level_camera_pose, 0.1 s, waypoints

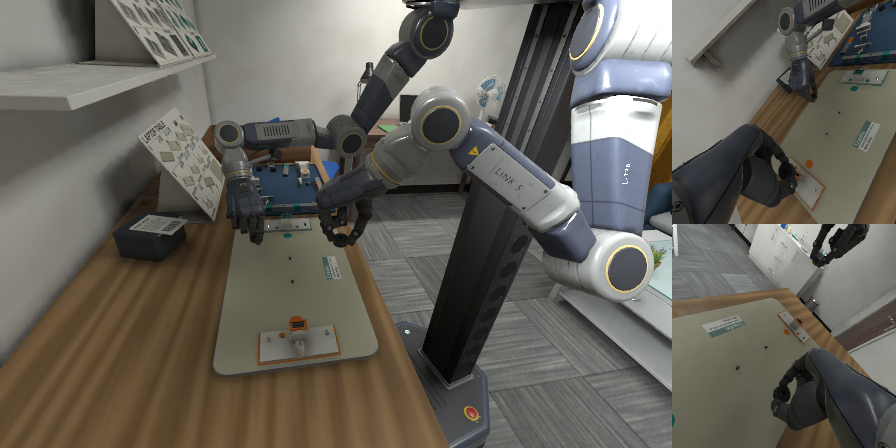R -172 412 625, 0 100 0, 46 0 -89, 9, tips 16 31 124, 16 65 125, 7 45 63, -10 43 56, -22 42 51. L 23 278 433, 0 100 0, 97 0 -26, 10, tips 15 -29 124, 15 -63 125, 7 -45 63, -10 -43 56, -22 -42 51. Base. Camera 1298, 3 51 86, 100 -5 0
R457603406500600500546500411009t500500500i500500500m500500500r500500500l500500500 L506570358500600500597500474010t500500500i500500500m500500500r500500500l500500500 B500500500

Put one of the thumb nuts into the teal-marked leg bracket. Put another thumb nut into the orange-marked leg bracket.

R457603406500600500546500411000t502515495i502485495r500499500l501499501 L506570359500600500597500474000t502484495i502515495r500501501l501501501 B500509507
